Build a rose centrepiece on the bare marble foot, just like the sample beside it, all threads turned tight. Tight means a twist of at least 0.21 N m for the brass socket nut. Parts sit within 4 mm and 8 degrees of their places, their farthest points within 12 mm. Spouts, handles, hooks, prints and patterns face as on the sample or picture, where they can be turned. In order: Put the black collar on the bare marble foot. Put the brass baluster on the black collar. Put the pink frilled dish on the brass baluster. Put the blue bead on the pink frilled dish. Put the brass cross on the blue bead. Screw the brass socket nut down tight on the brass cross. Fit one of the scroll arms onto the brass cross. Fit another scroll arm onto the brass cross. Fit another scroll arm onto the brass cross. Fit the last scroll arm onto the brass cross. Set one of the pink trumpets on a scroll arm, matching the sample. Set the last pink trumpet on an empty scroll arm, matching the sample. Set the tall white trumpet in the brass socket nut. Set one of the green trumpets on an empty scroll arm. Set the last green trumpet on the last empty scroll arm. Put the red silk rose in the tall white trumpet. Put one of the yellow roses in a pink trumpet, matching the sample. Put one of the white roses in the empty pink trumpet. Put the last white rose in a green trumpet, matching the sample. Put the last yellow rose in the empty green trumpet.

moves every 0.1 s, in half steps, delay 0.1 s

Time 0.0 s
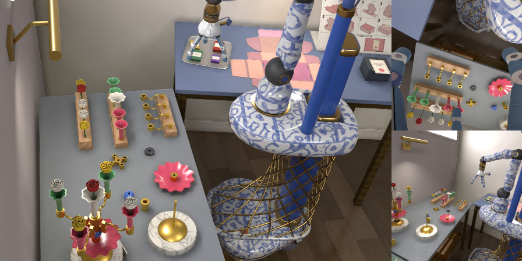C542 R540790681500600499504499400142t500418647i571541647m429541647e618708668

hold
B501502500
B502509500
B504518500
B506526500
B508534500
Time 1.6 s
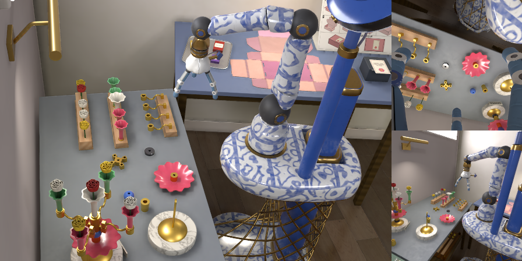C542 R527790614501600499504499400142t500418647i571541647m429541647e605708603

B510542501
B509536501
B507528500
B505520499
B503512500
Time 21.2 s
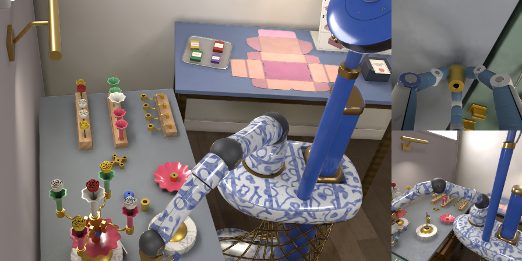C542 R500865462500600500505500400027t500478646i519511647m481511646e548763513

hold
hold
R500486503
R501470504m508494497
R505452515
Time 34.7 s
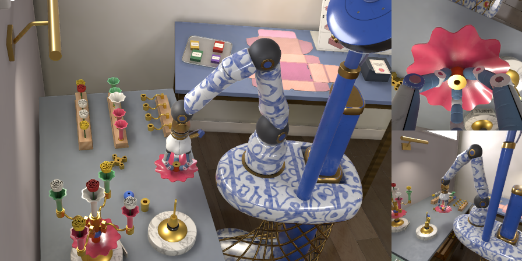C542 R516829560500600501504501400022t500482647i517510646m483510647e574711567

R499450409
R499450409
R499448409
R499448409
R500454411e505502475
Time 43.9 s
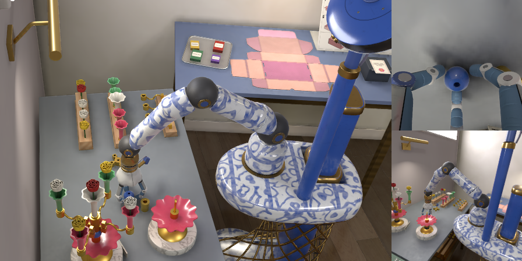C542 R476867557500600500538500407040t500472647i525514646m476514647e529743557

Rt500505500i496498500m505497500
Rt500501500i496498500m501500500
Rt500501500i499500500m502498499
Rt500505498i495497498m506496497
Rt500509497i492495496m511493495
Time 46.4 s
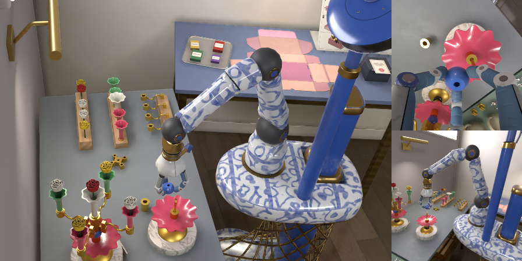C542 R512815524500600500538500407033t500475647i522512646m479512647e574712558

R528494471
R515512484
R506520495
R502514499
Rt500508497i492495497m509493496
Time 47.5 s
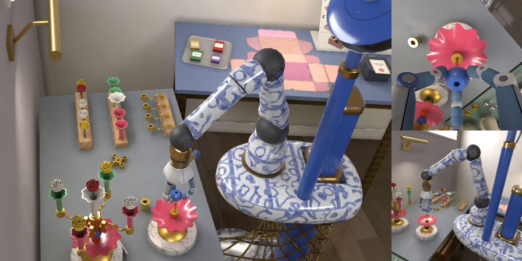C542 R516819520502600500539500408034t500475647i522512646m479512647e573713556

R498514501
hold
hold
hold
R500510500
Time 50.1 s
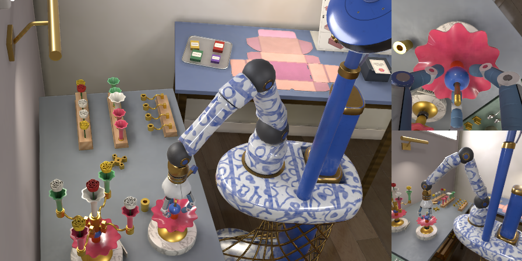C542 R516835520502600500538500408047t500468646i527516646m473516647e567717549

R500500500
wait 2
R500486500
R500470500
R498458504
R495456507t500497500i503502500m497501500
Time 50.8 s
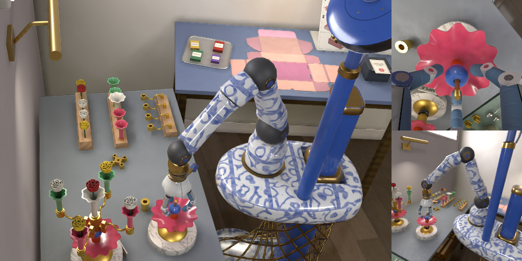C542 R516831520502600500539500408048t500468646i527516646m472516647e570715552

R487466519500504500500t500491500i508504500m493504500
R477482535502510499500t500486500i512507500m488507500
R463496555502520499500
R453510571501530502500
R448520581501538502500
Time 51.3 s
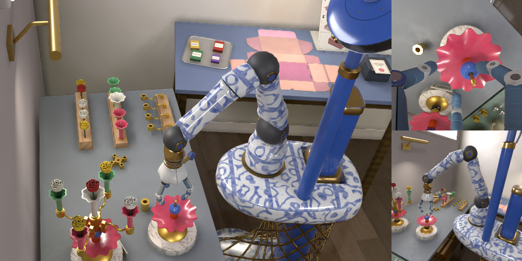C542 R510825529502600500528500404073t500455646i538522646m462522647e568715556

R446526585500542500500
R445528584500542500500
R445530584501542502500
R447530582501544502500e453524498
R448530581501544502500
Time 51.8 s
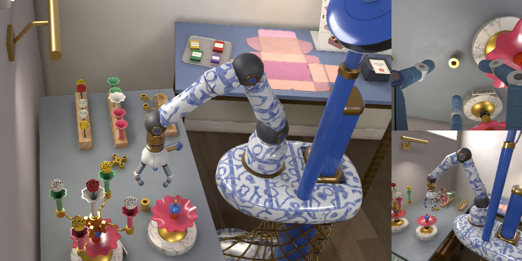C542 R493834554502600500484500401076t500454646i540523646m460523647e556720556

R449530583501542502500
R448530584500542503500
R445530584500542503500
R447530582501542502500
R447532582501544502500
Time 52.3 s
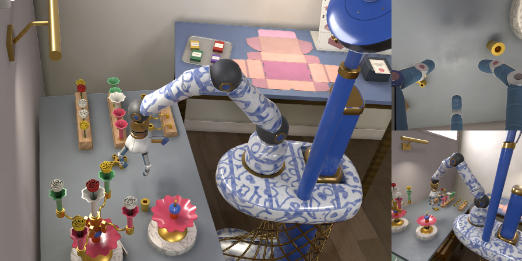C542 R480841575501600500450500414076t500454646i540523646m460523647e540730561

R448534581501542502500
R450536580501542502500e446554523
R453540574500538503500e450556524
R463544561500528503500
R471544546500518503500
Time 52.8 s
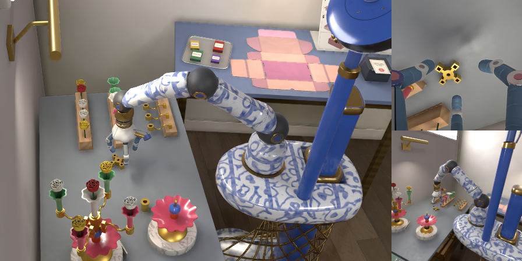C542 R466852596501600499421501439076t500454646i540523646m460523647e525745568

R482538526501510502500
R492530512
R497516503
R500506500
hold
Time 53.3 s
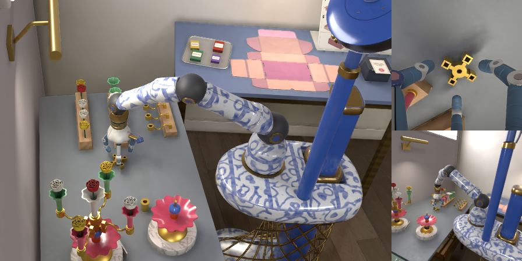C542 R463860601501600500417501444076t500454646i540523646m460523647e522750570

hold
R502508499
R502518499
R500528500
R500532500
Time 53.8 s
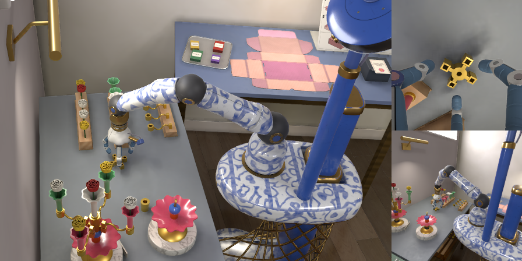C542 R463862601501600500417501444076t500454646i540523646m460523647e521752571

R500530500
R500524500
R500512500
hold
hold
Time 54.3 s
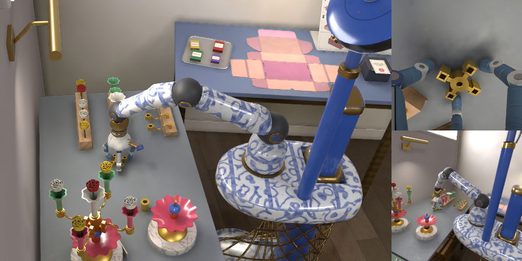C542 R463869601501600500417500444076t500454646i540523646m460523647e519755571

Rt500505500i496498500m504497500
hold
Rt500505500i496497500m504497500
Rt500505500i496497500m505498500
Rt500505500i496497500m505498500
Rt500505500i496498500m505498500
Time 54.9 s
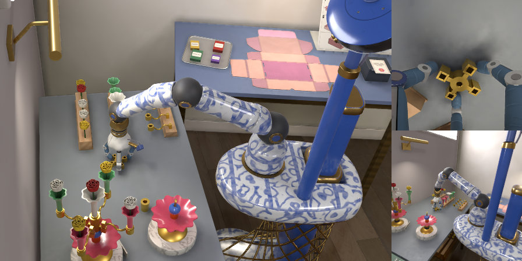C542 R463868601501600500417500444063t500461646i535520646m466520647e519755571

Rt500505500i499500500m505497500
Rt500499500i501500500m505497500
Rt500499500
Rm505496499
Rt500503500i498499500m503497499
Rt500506499i493496499m507495498
Rt500510497i489494497m511493496
Rt500510497i489494497m512492496
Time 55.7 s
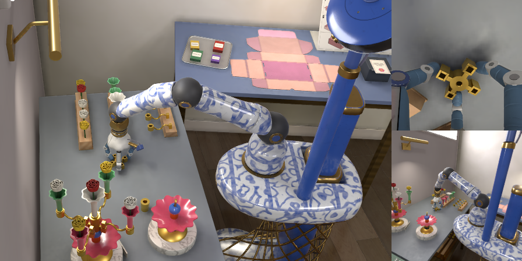C542 R463868601501600500417501444057t500463647i533519646m470518647e519755571

Rt500511498i491494498m512492496
Ri493494498m510491496
Rt500511498i494494499
Rt500510497
hold
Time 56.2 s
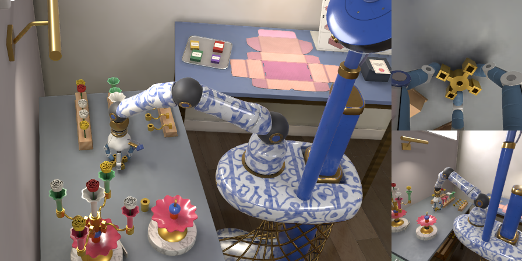C542 R463868601501600500417501444053t500464647i529518646m473518646e519755571

R500492500m508490497
R502480499
R506466492
R513456481500498500500i495493498m508490497
R521448466500494500500
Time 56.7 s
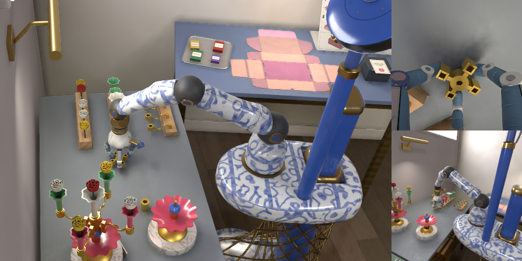C542 R464862599501600500418500443053t500463647i529518646m472517646e522750570

R532444451500490500500
R540444439500488500500e546444461
R545446433500486500500e552444459
R548448427499484498500i495494498m507489497e555446463
R550450426499484498500
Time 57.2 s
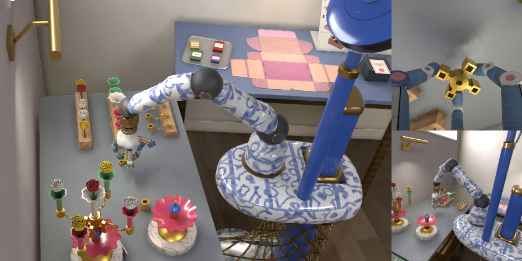C542 R475848582500600500425500434053t500463647i529517646m472517646e535734560

R550452426500484497500
R550452426500484497500
R549452424500484500500i496494498
R549452424500484500500
R550452426499484498500
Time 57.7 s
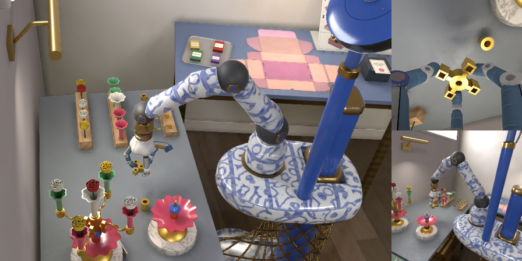C542 R489835562499600500436500423053t500463647i529517646m472516647e553722554

R550454426500484497500
R550452423500484497500i497494498
R549452424499484498500
R548454427499484498500
R550454426499484498500e549482503
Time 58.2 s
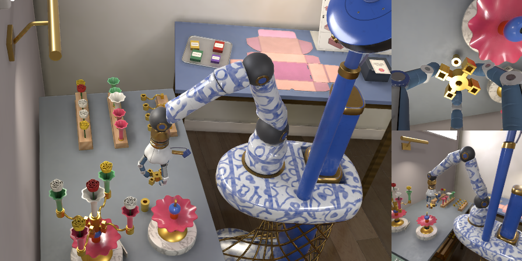C542 R504821539500600500450500413053t500462647i529517646m472516647e569714555

R550458423499486498500
R549464424500486500500i498494499
R542476435500488500500
R535492449
R522508468499498498500
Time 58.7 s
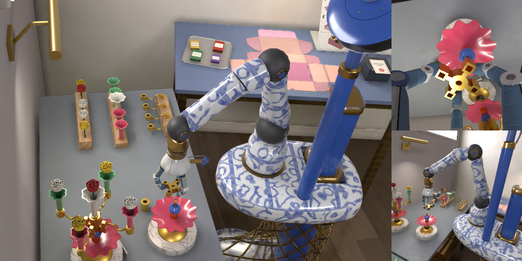C542 R515815523500600500458500409053t500462647i530516646m472516647e578712556

R510518484
R503516495
R502508499
hold
hold
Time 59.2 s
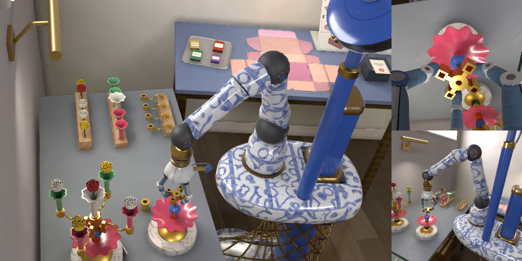C542 R517818521501600500459500409053t500462647i530516646m472516647e577713554

hold
R497506500
R496514498
R499514498i498493499m507491497
R500512500
hold
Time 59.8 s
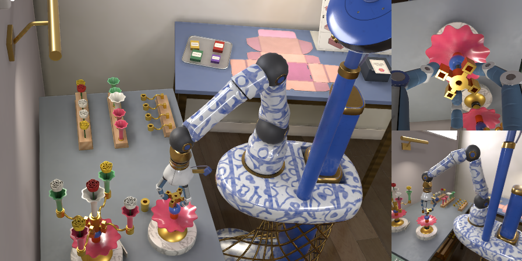C542 R516821520501600500459500409053t500462647i531516646m473517647e576713552

hold
hold
R501508502
R501516502
R500522500
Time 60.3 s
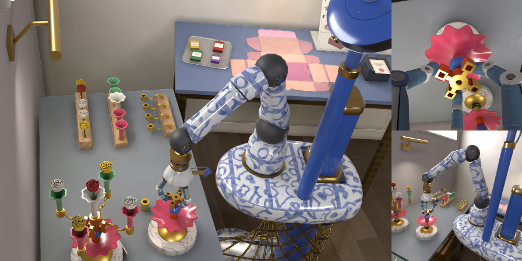C542 R516823521501600500459500409053t500462647i531516646m473517647e575714551

R499526498
R500520500
R500514500
hold
hold
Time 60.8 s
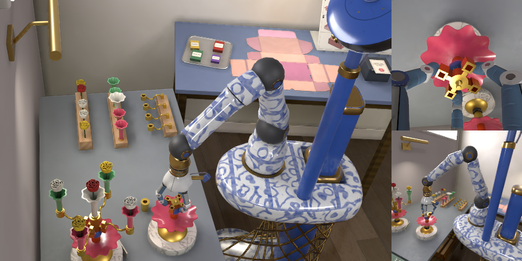C542 R516828520501600500459500409053t500462647i531515646m473517647e573715549

hold
R500500500t500506499i499497500m503495499
Rt500499500i500499500m500499500
Ri501500500m499500500
Rt500499500i502501500m498501500
Rt500499500m498501500
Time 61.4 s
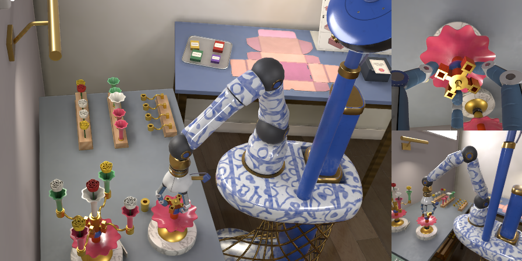C542 R516828520501600500459500409057t500459647i532516646m472518647e573715549

Rt500498500i503502500m497501500
Rt500491500i509506500m488506500
Rt500492500i508506500m488506500
Rt500496500i506505500m491504500
Rt500501500
hold
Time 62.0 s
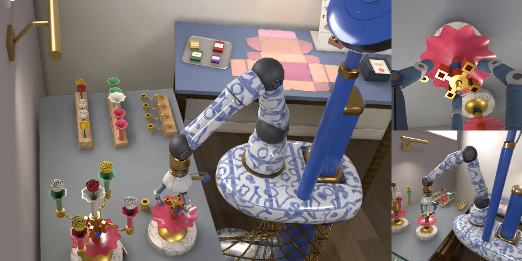C542 R516828520501600500459500409077t500453647i540523646m460523647e573715549

hold
R500486500
R500472500t500503500i497499500m502498500
R497458503500498497500t500508500i492496500m507496500
R490454503502496499500t500512500i489494500m511494500
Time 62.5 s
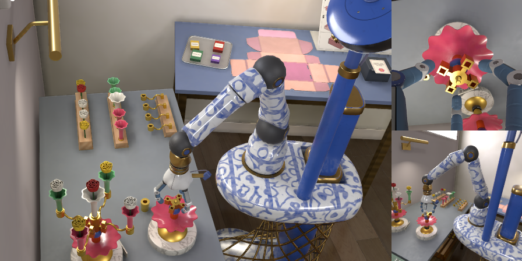C542 R516822521502600500460501409068t500458647i536521647m463521647e575714551

R471462506500492500500t500512500i490494500m511494500
R455476509500488500500t500504499i496498499m504498499
R438492514500482500500t500507498i492495498m509495497
R430506520500476500500t500501500i499500500m501499500
R434512533500474500500t500504499i496498499m504497499e459520485
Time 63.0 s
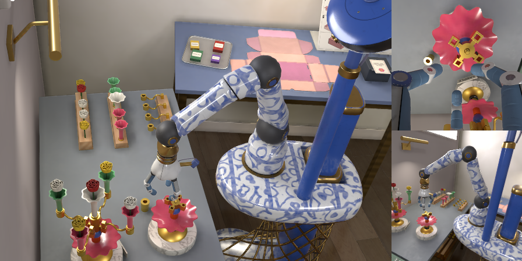C542 R503818524502600500473501404045t500469646i527515645m474515645e568716550

R441514545498474501500t500499501i501501501m499501501e464516494
R459514556500476503500
R474516562500478503500t500499501
R486520557500480500500
R492528549500480500500
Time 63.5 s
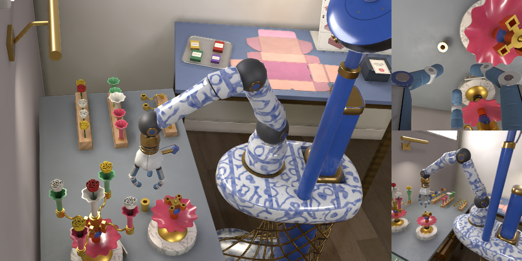C542 R492823539502600499497500400047t500468647i528516646m473516646e560719552

R494544539501480502500
R496558532501478502500
R495574522501474502500
R496582514498474501500
R499584508500476500500
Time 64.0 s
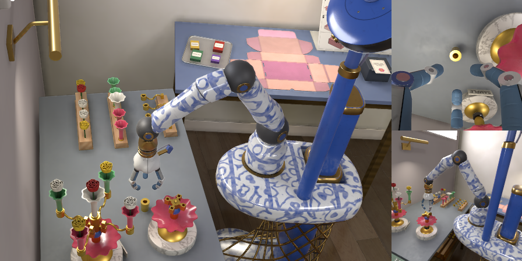C542 R491840546501600500517500402047t500468647i528516646m473516646e551724553

R501578504501480502500e463534487
R500558500500488503500e474526488
R502536499498496501500
R501516502
hold
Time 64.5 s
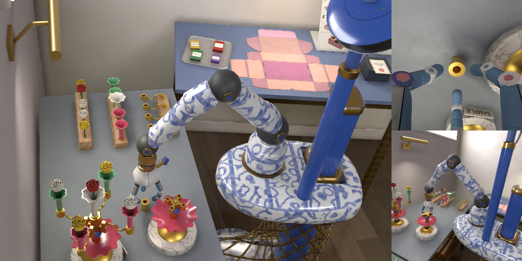C542 R491854546501600500527500404047t500468647i528516646m473516646e544730551

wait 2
R500500500
R500506500
R500514500
R500522500
R500530500
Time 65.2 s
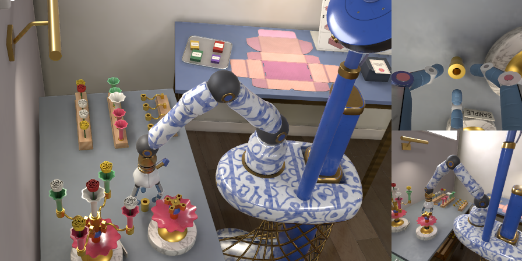C542 R491856546501600500527500404047t500468647i528516646m473516646e543731550

R500532500
R500528500
R503518500
hold
R500500500
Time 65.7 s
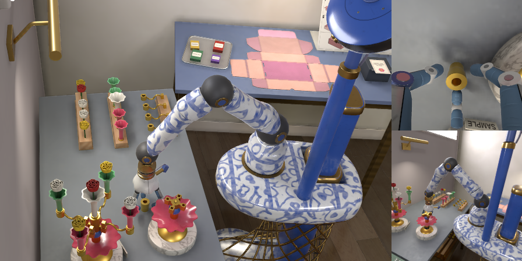C542 R491863546501600500527500404047t500468647i528516646m473516646e539735550

Rt500503500i498499500m501499500
Rt500505500i496498500m503498500
Rt500505500
Rt500505500i496498500m503498500
Rt500505500i496498500m503498500
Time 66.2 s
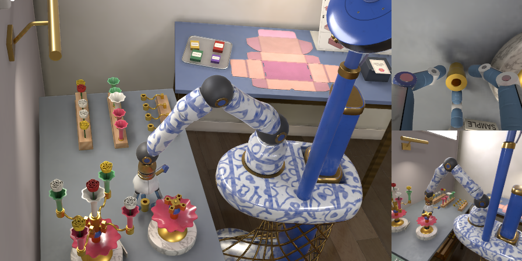C542 R491863546501600500527500404038t500474647i523514646m476514646e539735550

Rt500505500i496498500m503498500
Rt500505500i496497500m503498500
Rt500503500i496497500m503498500
Rt500500499i496497500m503498500
Ri496498500m504498500
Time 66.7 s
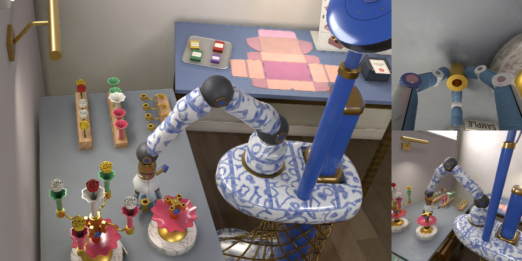C542 R491863546501600500527500404029t500478647i519511647m480512646e539735550

Rt500503499i498499499m501499500
Rt500507498i495497497m504498498
Rt500511497i491495496m509496496
Rt500510496i490494495m511494495
Ri490494495
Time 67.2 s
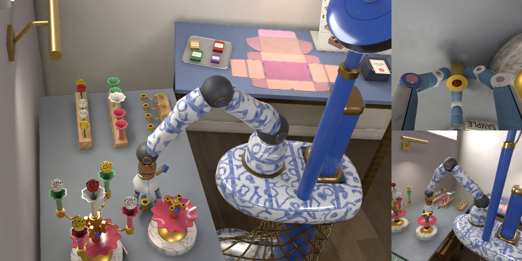C542 R491863546501600500527500404026t500480646i518511646m481512646e539735550

Rm510493495
Rt500506498i493495497m506495497
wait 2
R500486500i493496497
R500470500500498500500
R500446500500492500500
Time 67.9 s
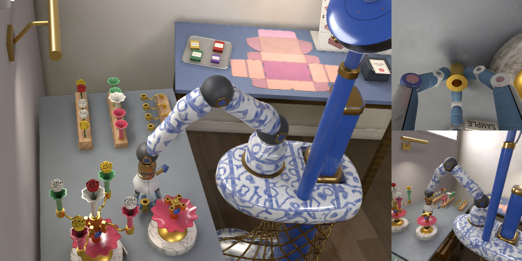C542 R491861546500600500527500404027t500480647i518511646m480511646e541733550

R500426500500484500500
R503412497500476500500t500508497i492495496m509494496
R508406494500470500500i491494495m510494495e553458516
R512408487502468499500t500509496i490494495
R516414481502468499500
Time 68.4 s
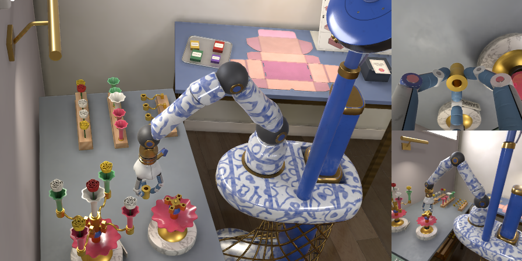C542 R492839545500600500546500411026t500480647i518510646m481511646e554722555

R522428476500472500500
R529438470500474500500m510493495
R540444458500472497500
R547446450500470497500
R550444444500468500500
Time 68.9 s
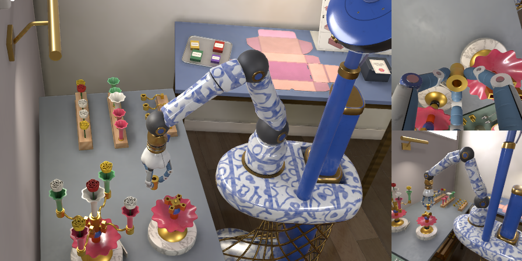C542 R501821536501600500569500427026t500480646i518511646m481511646e567714559

R554442443500468500500
R551450449499470498500
R544462452499474498500
R533484464499484498500
R523504475500492500500
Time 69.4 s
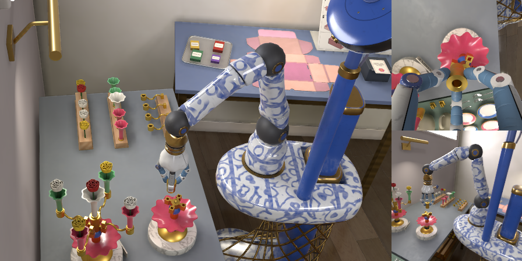C542 R514808522500600500586500449026t500480646i518511646m481511646e576711562

R512518487500496500500
R503524495499498498500
R500516500
R500506500
hold
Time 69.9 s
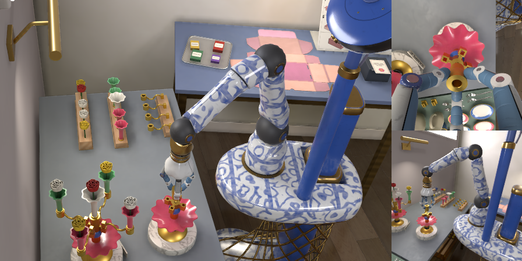C542 R516812520501600500587499451026t500480646i518511646m481511646e575712561

hold
R500506503
R500514503i491493496
R500516500
R500514500
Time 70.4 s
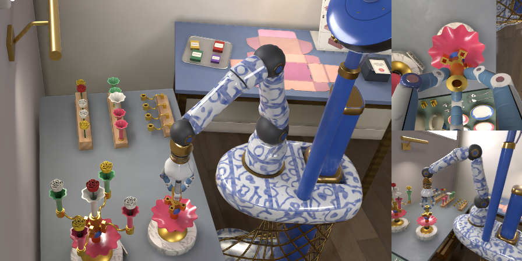C542 R516815520501600500587499451026t500480646i518510646m481511646e574712560

hold
hold
R500500500501500502500
hold
hold
